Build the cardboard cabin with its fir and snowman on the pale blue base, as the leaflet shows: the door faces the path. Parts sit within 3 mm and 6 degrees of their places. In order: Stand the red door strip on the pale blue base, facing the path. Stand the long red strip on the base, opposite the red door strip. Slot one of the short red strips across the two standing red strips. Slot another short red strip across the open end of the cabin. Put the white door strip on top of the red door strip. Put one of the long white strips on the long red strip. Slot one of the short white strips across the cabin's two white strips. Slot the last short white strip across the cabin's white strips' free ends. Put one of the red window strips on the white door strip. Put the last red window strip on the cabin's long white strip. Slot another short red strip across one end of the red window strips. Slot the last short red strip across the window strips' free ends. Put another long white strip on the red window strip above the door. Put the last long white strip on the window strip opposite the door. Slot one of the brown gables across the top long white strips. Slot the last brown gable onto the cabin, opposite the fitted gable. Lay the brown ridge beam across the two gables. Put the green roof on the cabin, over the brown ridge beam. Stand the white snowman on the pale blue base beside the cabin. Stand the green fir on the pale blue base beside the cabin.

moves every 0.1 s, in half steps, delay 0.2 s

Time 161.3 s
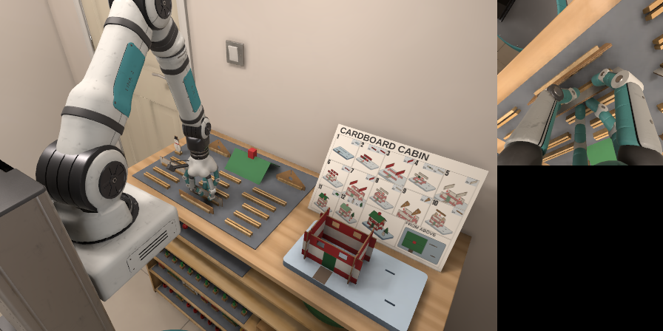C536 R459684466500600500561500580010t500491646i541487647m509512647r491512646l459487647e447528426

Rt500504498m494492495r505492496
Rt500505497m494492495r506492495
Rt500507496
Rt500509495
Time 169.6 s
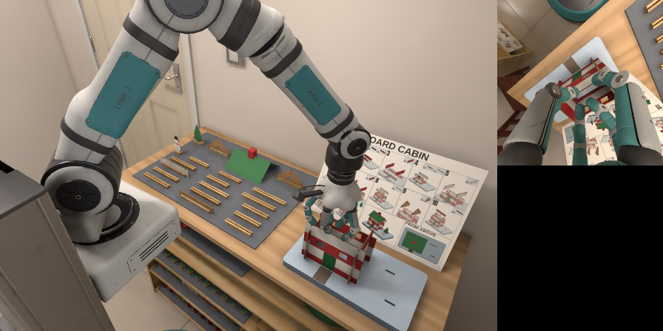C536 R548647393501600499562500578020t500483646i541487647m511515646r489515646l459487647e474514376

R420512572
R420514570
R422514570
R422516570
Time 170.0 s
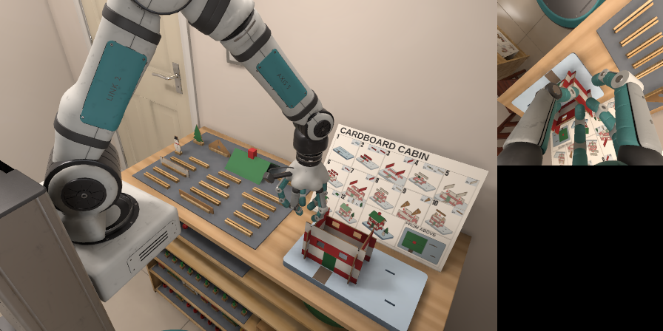C536 R530648409501600499562500578020t500483646i541487647m511515646r489515646l459487647e466510382

R420516570
R420516570
R422514570
R422514570502498502500
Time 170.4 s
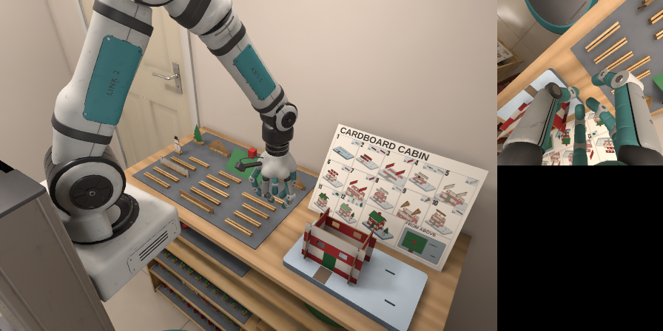C536 R513652425501600499562500578020t500483646i541487647m511515646r489515646l459487647e460510389

R422516570
R422516568
R422514570502500500500
R422514570
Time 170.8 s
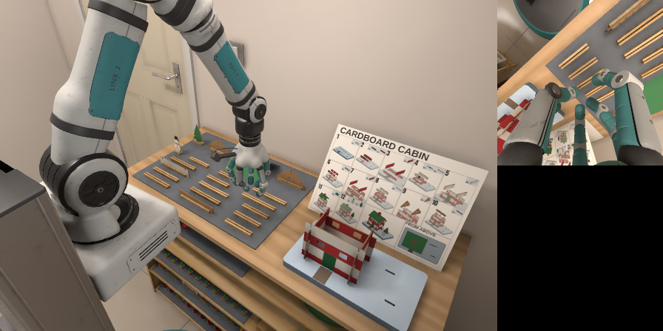C536 R496655441500600499561501579020t500483646i541487647m511515646r489515646l459487647e455511397

R422516570
R424516570
R422514570
R422514570
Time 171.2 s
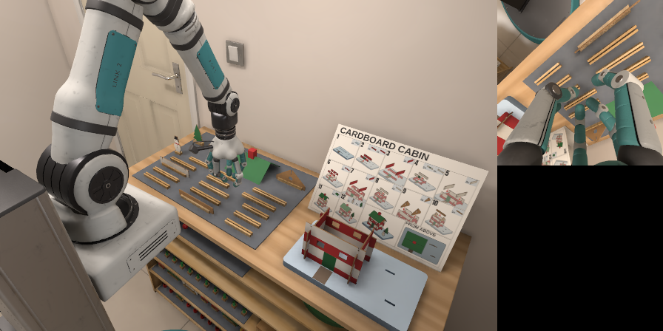C536 R478659457501600499561500579020t500483646i541487647m511515646r489515646l459487647e449514407

R424516570
R424514570502498502500
R424514570
R422514568
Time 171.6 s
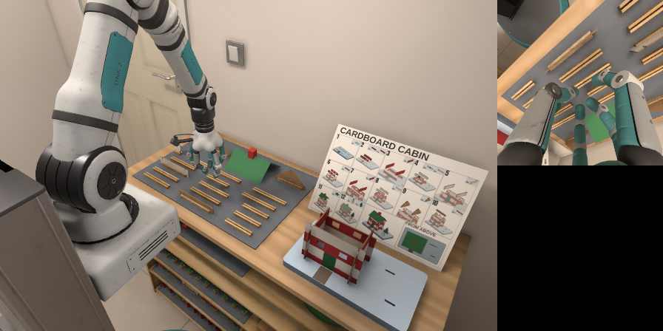C536 R461663473501600499561500579020t500483646i541487647m511515646r489515646l459487647e442518417

R422516568
R424516570
R424516570
R424522566
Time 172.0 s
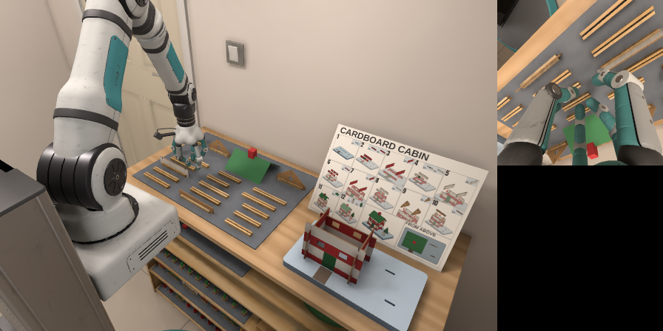C536 R443667489501600499561500579020t500483646i541487647m511515646r489515646l459487647e434526426

R430530562
R447536547
R466538530
R483532513
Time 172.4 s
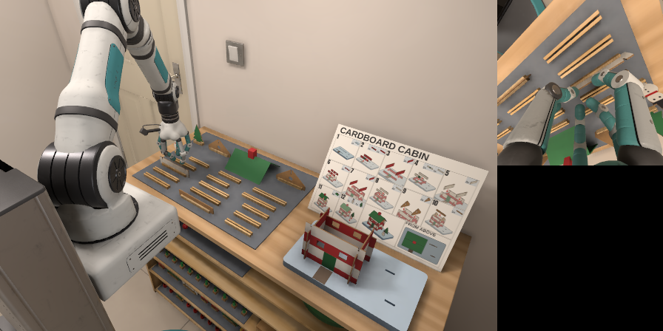C536 R427673503501600499561500579020t500483646i541487647m511515646r489515646l459487647e426536435

R494522504
R498508500
hold
R500498496
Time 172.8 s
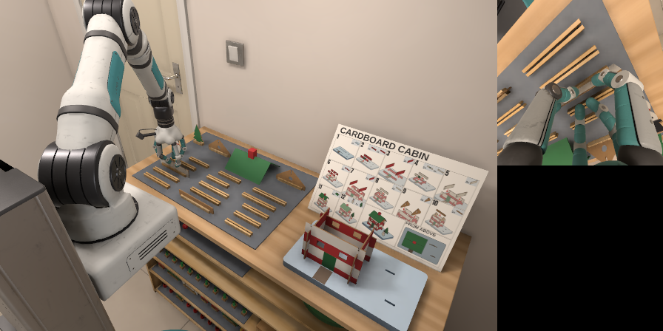C536 R424679507500600499561500579020t500483646i541487647m511515646r489515646l459487647e425540438

hold
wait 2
R502498496
R504498496
hold
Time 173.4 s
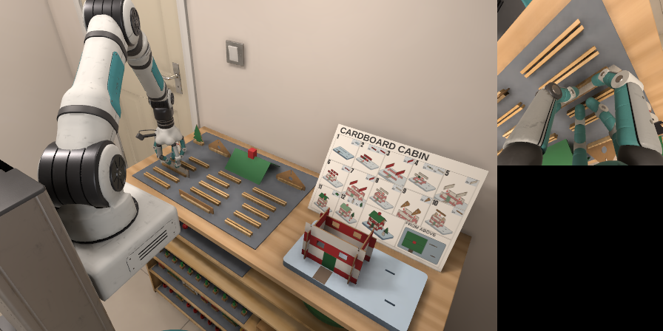C536 R424679506500600500561500579020t500483646i541487647m511515646r489515646l459487647e425540438

hold
hold
R500510498
R500522498
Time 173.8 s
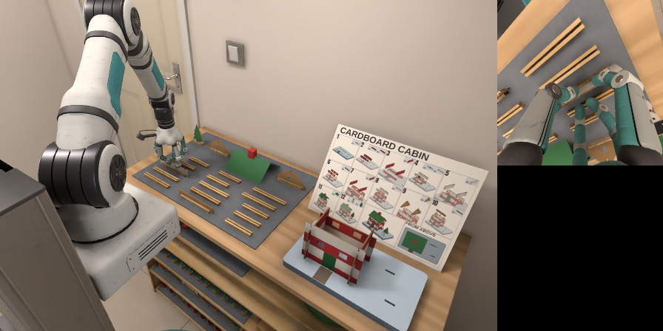C536 R424679506500600500561500579020t500483646i541487647m511515646r489515646l459487647e425540438

R500522498
R500512498
R500506496
hold
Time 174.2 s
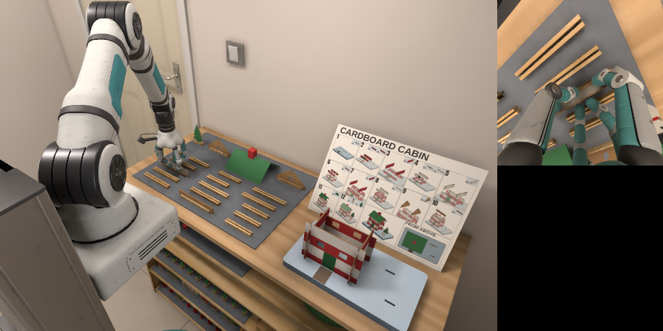C536 R424684506500600500561500579020t500483646i541487647m511515646r489515646l459487647e425543440

hold
hold
Rt500509499m496494499r504495499
hold
Rt500510498m495494498r504495499
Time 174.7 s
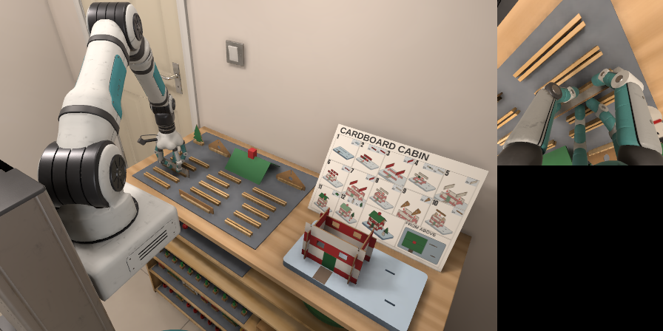C536 R424684506500600500561500579017t500485646i541487647m510514646r489514646l459487647e425543440

Rt500506499m495493497r505494498
Rt500504499m494493496r505493497
Rt500506498m495493496r505493496
Rt500508496r506492495
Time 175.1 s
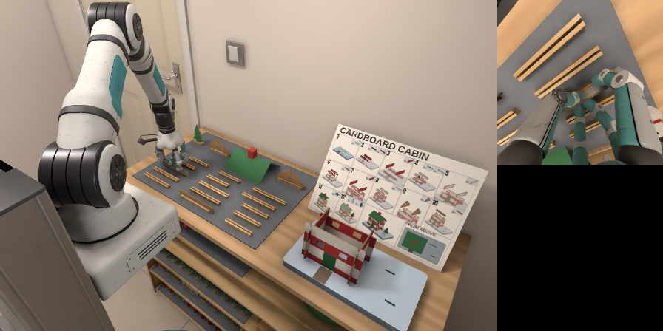C536 R424684506500600500561500579003t500493646i541487647m506508645r493509645l459487647e425543440

Rt500510495m495494496r507492495
Rt500511494
Rt500511493
Rt500511492
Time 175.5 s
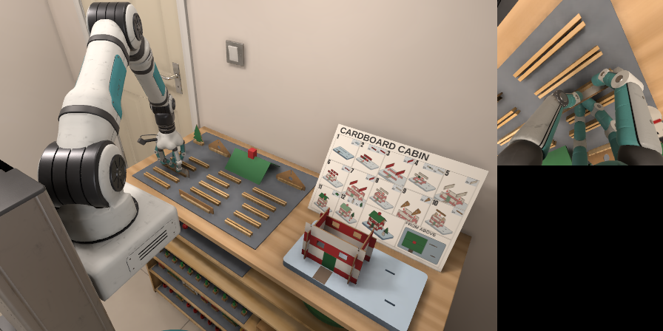C536 R424684506500600500561500579002t500494646i541487647m507508646r494508646l459487647e425543440

hold
R500496498
R500486498
R500474498
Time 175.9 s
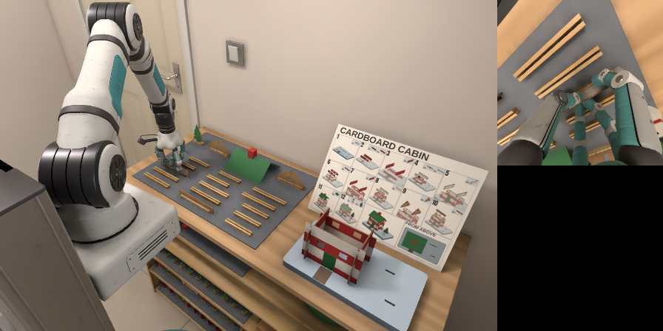C536 R424684506500600500561500579002t500494645i541487647m507508646r494508646l459487647e425543440

R502462496
R509454490
R531452476
R554456461
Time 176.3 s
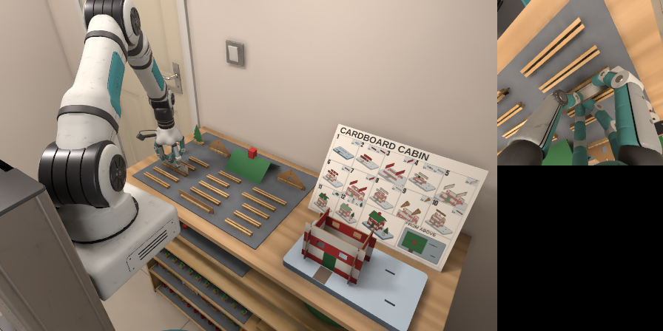C536 R425677506500600500561500579002t500494645i541487647m507508646r494509646l459487647e426538437

R573462448
R581468440
R586472437
R588474437
